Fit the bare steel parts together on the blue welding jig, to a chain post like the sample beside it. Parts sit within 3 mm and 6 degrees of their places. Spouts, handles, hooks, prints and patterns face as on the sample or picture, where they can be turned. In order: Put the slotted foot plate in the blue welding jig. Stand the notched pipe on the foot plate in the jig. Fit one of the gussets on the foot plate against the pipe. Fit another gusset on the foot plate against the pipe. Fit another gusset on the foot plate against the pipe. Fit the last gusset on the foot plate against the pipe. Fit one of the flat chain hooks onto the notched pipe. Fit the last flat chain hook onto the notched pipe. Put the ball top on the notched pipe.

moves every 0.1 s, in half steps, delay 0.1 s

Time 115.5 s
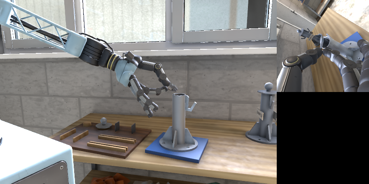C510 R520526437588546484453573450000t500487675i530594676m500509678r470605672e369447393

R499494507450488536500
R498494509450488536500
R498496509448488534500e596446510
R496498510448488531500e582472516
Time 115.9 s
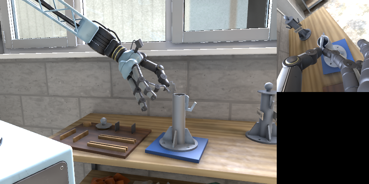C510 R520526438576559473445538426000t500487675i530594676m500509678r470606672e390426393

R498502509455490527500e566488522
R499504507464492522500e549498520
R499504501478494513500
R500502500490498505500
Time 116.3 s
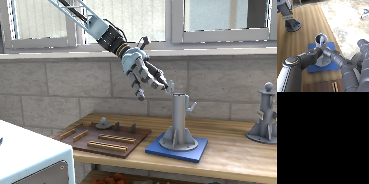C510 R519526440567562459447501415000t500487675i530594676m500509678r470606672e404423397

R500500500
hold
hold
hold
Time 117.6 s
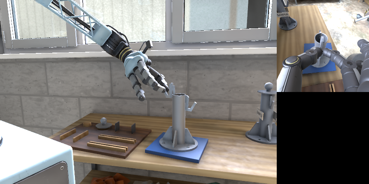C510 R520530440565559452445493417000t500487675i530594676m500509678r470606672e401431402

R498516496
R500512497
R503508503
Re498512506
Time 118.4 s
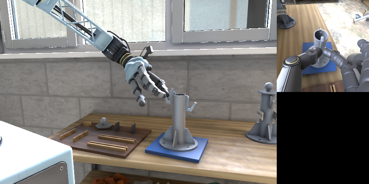C510 R520534440565558451444493417000t500487675i530594676m500509678r470606672e402435405

R501504501e493512505
hold
hold
R500500500
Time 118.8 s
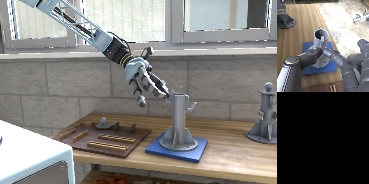C510 R520534440565558451444493417000t500487675i530594676m500509678r470606672e401436405

R500502500
R501508499
R501514499500502500500
R501518499
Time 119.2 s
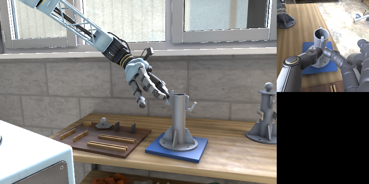C510 R520535440565558451444493417000t500487675i530594676m500509678r470606672e401437406

R500518500
R499518499498500496500
R500516500
R500510500498500496500
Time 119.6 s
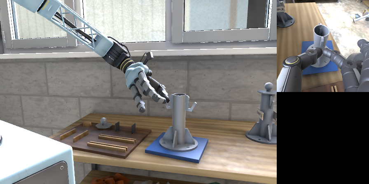C510 R520539440565557450443493418000t500487675i530594676m500509678r470606672e401439407

hold
hold
R502506494499494501500
R502508491499490501500e498484490
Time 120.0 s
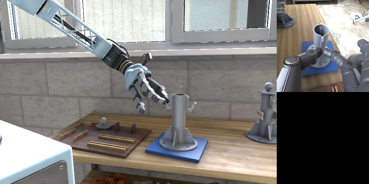C510 R520539440566556450443493418000t500487675i530594676m500509678r470606672e400441408

hold
hold
hold
R503506497
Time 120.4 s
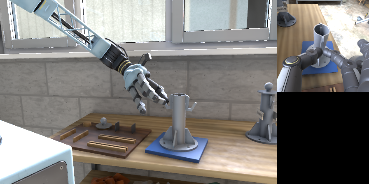C510 R520539439568556452447493416000t500487675i530594676m500509678r470606672e400439406

Rt500510496m500482492r500501499
Rt500501500m500498500r500501500
Rt500499500m500501500
Rr500502499
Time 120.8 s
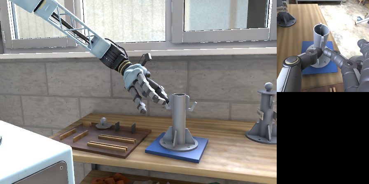C510 R520540439568556452447493416001t500486675i530594676m500510679r470605673e400439406

Rt500499500m500500499
R501500499r500499501
Rt500495500i500504498m500504500r500502499
Rt500489500i500514493m500511499r500510493
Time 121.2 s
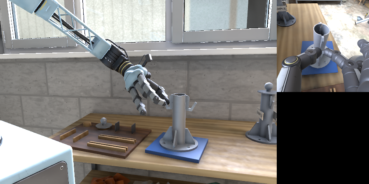C510 R520540439568556452447493416003t500485675i530594676m500512678r470606672e400439407

Rt500484500i500522488m500515499r500512491
Rt500485501i500521488m500514500r500509494
Rt500487501i500514490m500512501r500505496
Rt500488501i500510492m500511501r500505496
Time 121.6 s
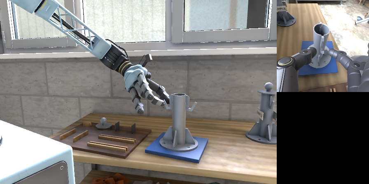C510 R520540439568556452447493416032t500470675i530617664m500526678r470615665e400439407

Rt500489500m500510500r500508493
Rt500493500i500505496r500508493
Rt500497500i500505496m500504500
hold
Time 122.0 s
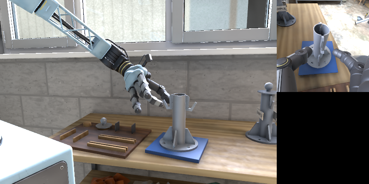C510 R520540439568556452447493416054t500460676i530622659m500537678r470623659e400439407

R495496503t500501500
R485486511i500502498e511476491
R470478522503500503500e518464486
R459474531506504505500
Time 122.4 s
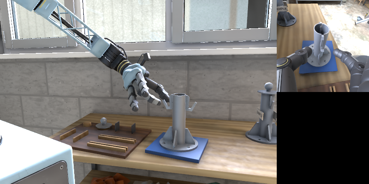C510 R518538440568556453447493416054t500460676i530623659m500537678r470625657e400437406

R442476542509510511500e505480488
R423480554515516522500e502486491
R409484564524524530500e504488493
R402490568530528535500e505488494
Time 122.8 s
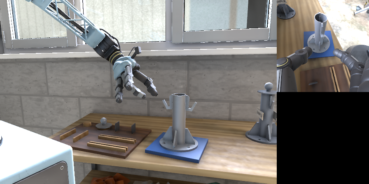C510 R504534450558567453441494419054t500460676i530623659m500537678r470625657e402432403

R402502568536532537500e507488495
R405514565541532539500e512482492
R406524564545534537500e513476488
R406538561547534534500e513470482
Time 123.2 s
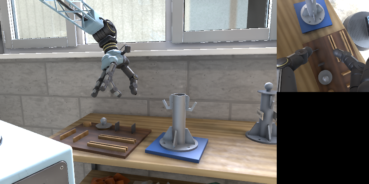C510 R484536464529589464425497433054t500460676i530623659m500537678r470625657e402430402

R406552558547534531500e512468481
R415568550544530526500e508476485
R429576544538524520500e504486493
R451572528528516514500e503498500
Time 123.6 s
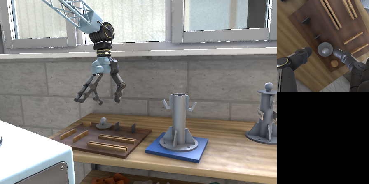C510 R465548476506599489413500451054t500460676i530623659m500537678r470625657e404425399

R473560516519510509500e504504504
R489536506512506505500e504502504
hold
R501500499501500501500
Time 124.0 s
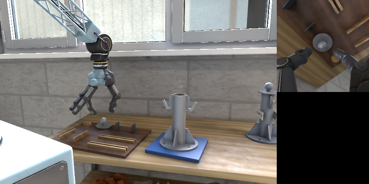C510 R460558480501600501409501458054t500460676i530623659m500537678r470625657e404426399

hold
R503504500t500502500i500502498m500498500
R501522501500504500500t500505500m500495500e488522511
R501540501500506500500t500505500e487534518
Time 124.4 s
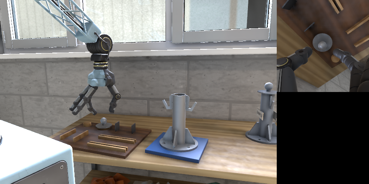C510 R460558480500600501409501458053t500461676i530622659m500537678r470625657e404425399

R500546503t500505500m500495500e488534519
R501540501500502500500t500505500m500495500e488532516
R500534500t500505500m500495500e490528515
R499532499t500505500m500495500e495520512
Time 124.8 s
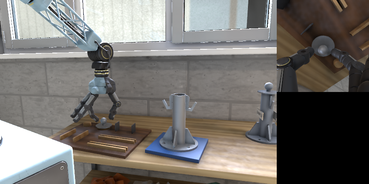C510 R460567480500600500408500460041t500466676i530622660m500531678r470625657e402432403

R500516500t500505500m500495500
Rt500505500m500495500
R500500500t500505500m500495500
Rt500505500m500495500
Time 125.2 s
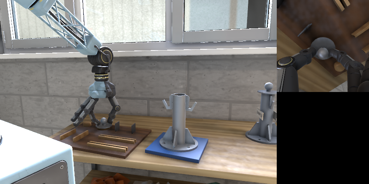C510 R460570480501600500408501460030t500472676i530622660m500525678r470625657e401435405

Rt500505500m500495500
Rt500505500m500499500
Rt500506498i500502498m500490497r500498501
Rt500516493i500499501m500474488r500494505
Rt500525488i500495504m500460478r500493506
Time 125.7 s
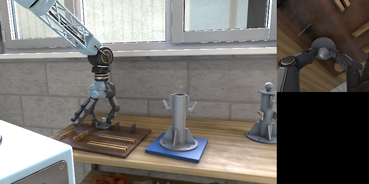C510 R460570480501600500408501460022t500476676i530621660m500522678r470623658e401435405

Rt500526488i500492506m500459478r500492506
Rt500526488i500491507r500492506
Ri500492506r500492506
Ri500492505r500492505
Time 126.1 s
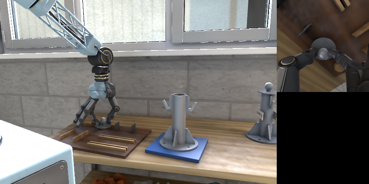C510 R460571480501600500408501460018t500478675i530614666m500520677r470614665e401435405

Ri500496503r500492505
Ri500497502r500492505
R501496499i500496502r500492505
Ri500499501r500492505
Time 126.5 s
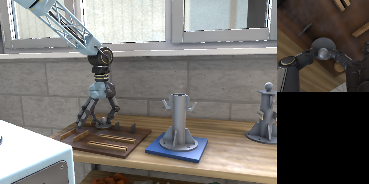C510 R460571480501600500408501460018t500478675i530608670m500520677r470605671e401435405

Ri500498501r500493504
R500496500i500497501
Ri500498501
Ri500497501
Ri500496502
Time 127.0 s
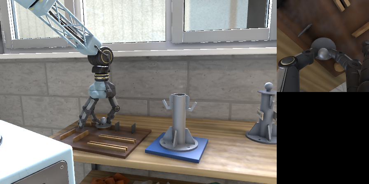C510 R460570480501600500408501460018t500478675i530601674m500520677r470597676e401435405

hold
Ri500496502
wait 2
Ri500497501
R500490500e500492500
R500476500e500478500
R500460500e500462500
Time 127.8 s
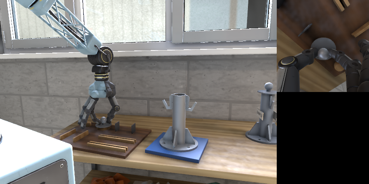C510 R460569480501600500408501460018t500478675i530595676m500520677r470597676e401434405

R501446499e500450497
R501436499e500444494
R500440500e501446496
R500450500e501452499
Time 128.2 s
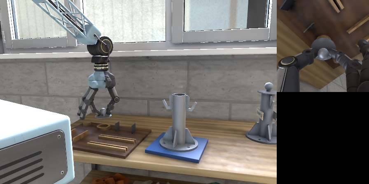C510 R460558480501600500408501460018t500478675i530595676m500520677r470597676e401425404

R500456500e500456500
R501452499e499454499
R500450500e500452497
R500454500e500456500
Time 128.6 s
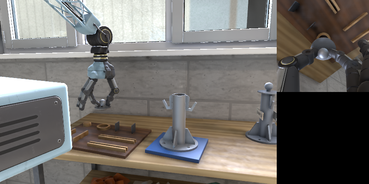C510 R460547480501600500408501460018t500478675i530595676m500520677r470597676e401413404

R500458500e500458500
R500456500e500458500
R501460499e500458500
R501470499e499466504
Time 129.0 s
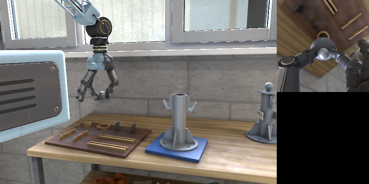C510 R460540480501600500408501460018t500478675i530595676m500520677r470597676e401406404

hold
R500494500
hold
hold
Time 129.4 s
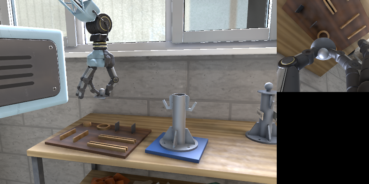C510 R460538480501600500408501460018t500478675i530595676m500520677r470597676e401402405

hold
R500480500
R503460497
R511438491500504500500e500468479
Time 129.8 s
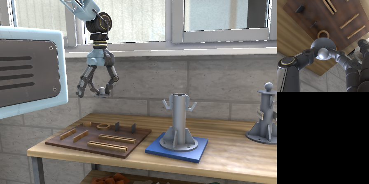C510 R460536480501600500408501460018t500478675i530595676m500520677r470597676e401402404

R525428484500508500500e503462476
R546422472500516500500e510458474
R567422458500522500500e520454475
R585434447500526500500e529460480
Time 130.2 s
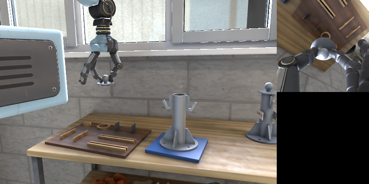C510 R467521476501600501405501468018t500478675i530595676m500520677r470597676e402394399

R593450441499530499500e533468487
R600466439499532499500e535478494
R601476437499534499500e537486501
R602488436500536500500e542494507
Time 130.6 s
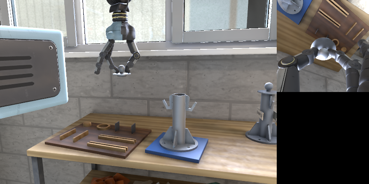C510 R486512464501600501401501489018t500478675i530595676m500520677r470597676e408387396

R602496436500536500500e543500512
R602506433499536499500e546506517
R601510434499534499500e551510521
R601518434499532499500e557514524
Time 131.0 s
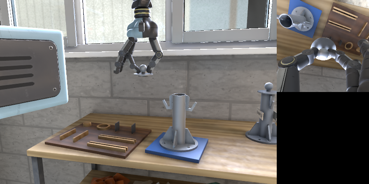C510 R507512450501600500401501515018t500478675i530595676m500520677r470597676e417386398

R600524439499530499500e561520525
R594530442499524499500e562522523
R582530447499520499500e558522522
R563528459500514500500e546520517
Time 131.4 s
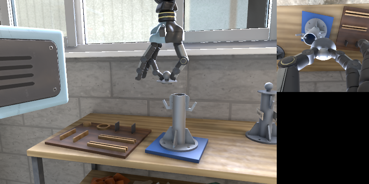C510 R527518437501600499406501534018t500478675i530595676m500520677r470597676e430390403

R541526472501508499500
R520516486501504499500
hold
hold
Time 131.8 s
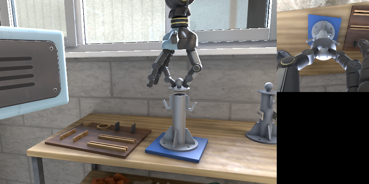C510 R535523432501600499408501539018t500478675i530595676m500520677r470597676e438393406

hold
R500498500
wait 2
R500500500
hold
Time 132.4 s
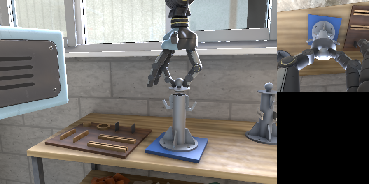C510 R534523432501600499408502539018t500478675i530595676m500520677r470597676e438393406

hold
hold
R500504497
R500510494497502500500
R501512496
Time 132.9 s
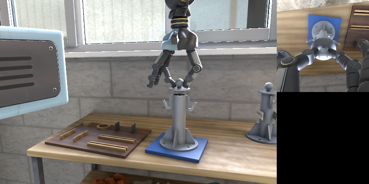C510 R534524432501600499408502539018t500478675i530595676m500520677r470597676e438393406

R500510500
R500510500
R500510497
R501506499
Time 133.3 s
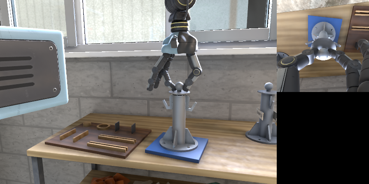C510 R534526432501600498408502540018t500478675i530595676m500520677r470597676e439395407

hold
R500498500
hold
R500500500t500519492i500499500m500469486
Rt500507498i500499500m500489497
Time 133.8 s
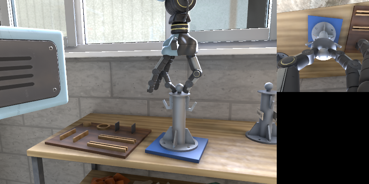C510 R535527431501600498408502540018t500478675i530595676m500520677r470597676e439395407

Rt500499500i500501500m500500501
Ri500501500m500501500
Rt500499500
Rm500500499
Rt500498500m500502500
Rt500492500i500509495m500507500r500509495
Rt500486500i500517491m500513500r500516490
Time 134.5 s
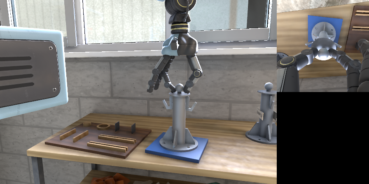C510 R535527432501600498408502540024t500476675i530596676m500523677r470597676e439395407

Rt500483500i500523486m500516500r500516490
Rt500485500i500516489m500515500r500516489
Rt500495500i500510492m500512500r500513490
R500498500t500501501i500508493m500508501r500510492
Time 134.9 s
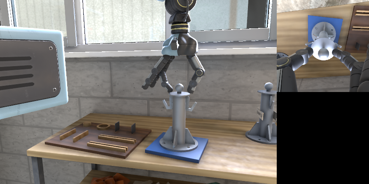C510 R535527432501600498408502540052t500461675i530616664m500536677r470614666e439395407

R500486500m500501501r500506495e494496498
R500470500t500503500m500495501e490488494
R500452500m500493500r500502498e488478487
R500438500m500494500r500501499e486472480
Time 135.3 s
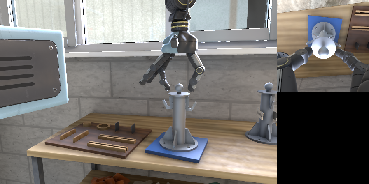C510 R535525432501600498408502540057t500461676i530624658m500542678r470624658e438394407

R499430499e484470475
R500430500e486470477
R500440500e490474481
R500454500e494482486
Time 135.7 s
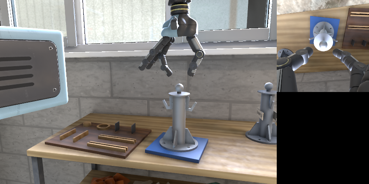C510 R534511432501600498408502540050t500462676i530624657m500536678r470624657e435388402

R500476500e497492492
Re500498497
R500500500
hold
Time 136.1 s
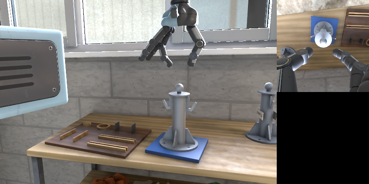C510 R534505432501600498408502540050t500462676i530624657m500536678r470625657e434385400

hold
hold
hold
hold
